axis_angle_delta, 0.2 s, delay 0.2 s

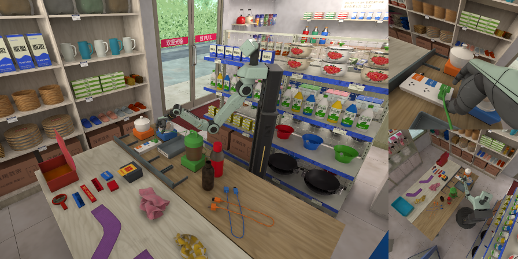R 764 108 148, 25 28 -93, 77 -64 2, 34, tips 19 20 148, 19 92 150, 8 52 90, -13 48 80. Base. Camera 280 1626 1043, 11 -86 -49, -99 -11 -1

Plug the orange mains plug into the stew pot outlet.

position: -2.4 -0.3 3.4; rotation: -0.75 0.66 0.07 6.2; gripper: 3.3; thumb: 0.0 0.1 0.0; index: 0.0 0.0 0.0; middle: 0.0 0.0 0.0; ring: 0.0 0.0 -0.1
base: 0.0 0.0 0.0
